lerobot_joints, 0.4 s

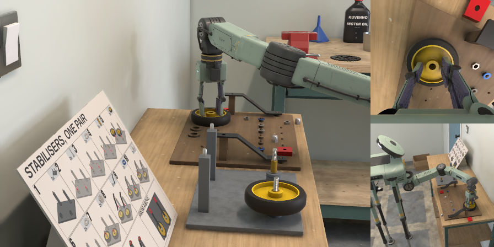R joints -3 107 91 70 74 94 8, 735 -341 51, 0 0 -100, -97 -24 0, 43. Torso joints 578. Base. Camera 785 1391 551, 2 -95 -30, -100 -2 0
{"j1.pos": -2.5, "j2.pos": 106.8, "j3.pos": 91.4, "j4.pos": 70.5, "j5.pos": 73.7, "j6.pos": 94.3, "j7.pos": 7.7, "grip.pos": 35, "t1.pos": 578.5, "forward.pos": 0.0, "left.pos": 0.0, "turn_left.pos": 0.0}

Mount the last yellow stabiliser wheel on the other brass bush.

{"j1.pos": -2.5, "j2.pos": 106.7, "j3.pos": 91.4, "j4.pos": 70.4, "j5.pos": 73.7, "j6.pos": 94.2, "j7.pos": 7.8, "grip.pos": 0, "t1.pos": 578.5, "forward.pos": -0.1, "left.pos": 0.0, "turn_left.pos": 0.0}
